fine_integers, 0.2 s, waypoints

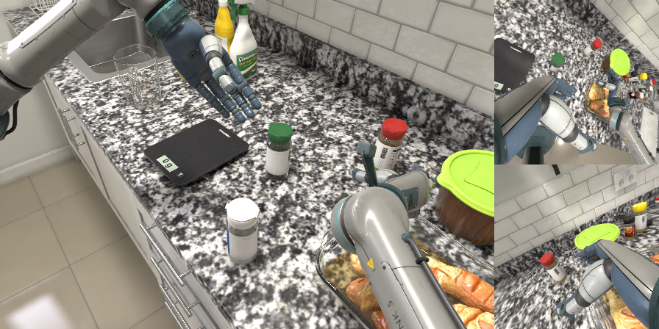R 723 -132 142, 64 59 -49, 67 -74 0, 93, tips 15 -10 122, 21 103 119, 4 105 123, -13 105 119, -28 102 98. L 547 58 306, -22 -89 -41, -68 -16 71, 93, tips 15 10 122, 21 -103 119, 4 -105 123, -13 -106 119, -28 -102 98. Camera 206 -231 579, 57 47 -67, 64 -77 0
72320,-13155,14220,-22753,-8743,-13264,9310,1491,-980,12202,2124,10341,11905,398,10508,12290,-1252,10538,11946,-2833,10151,9842,54682,5826,30593,17921,-8862,2823,9310,1498,982,12199,2125,-10347,11903,397,-10499,12288,-1254,-10558,11938,-2832,-10157,9838

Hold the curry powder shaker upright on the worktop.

81036,-11150,10220,-22117,-8168,-14334,9310,1481,-970,12205,2128,10337,11907,393,10506,12291,-1256,10535,11947,-2836,10149,9843,54702,5826,30565,18076,-8838,2894,9310,1496,980,12199,2127,-10343,11905,395,-10493,12290,-1256,-10561,11937,-2832,-10154,9840
